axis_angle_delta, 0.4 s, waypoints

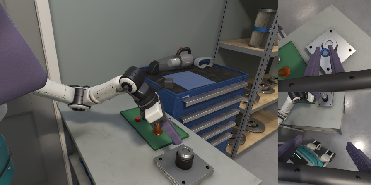R 338 -159 534, 16 39 -90, 42 -86 -30, 128. L 598 210 125, 60 -5 -80, -8 -100 0, 23. Base. Camera 408 -280 533, 10 90 -43, 99 -9 4

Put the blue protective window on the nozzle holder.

right position: 0.0 0.0 0.0
left position: 0.5 -0.3 -0.1; rotation: 0.84 -0.48 -0.27 0.3; gripper: 1.5
base: 0.0 0.0 0.0
